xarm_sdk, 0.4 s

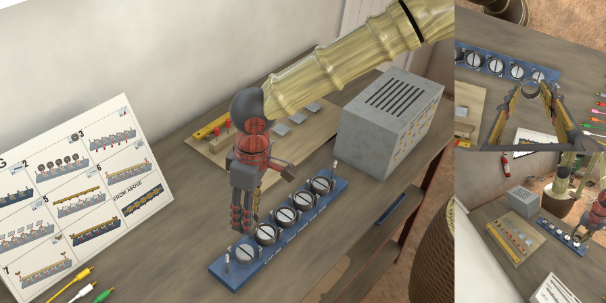R 382 504 985, 0 0 -100, -48 88 0, 48. Base. Camera -99 910 1740, 60 -44 -67, -59 -81 0
arm.set_servo_cartesian([381.8, 504.0, 984.8, -179.8, 0.1, -151.6])
arm.set_gripper_position(310)
base.move(0.0, 0.0, 0.0)

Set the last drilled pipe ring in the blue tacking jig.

arm.set_servo_cartesian([364.8, 523.6, 947.8, -180.1, 0.4, -153.3])
arm.set_gripper_position(281)
base.move(0.0, 0.1, 0.0)
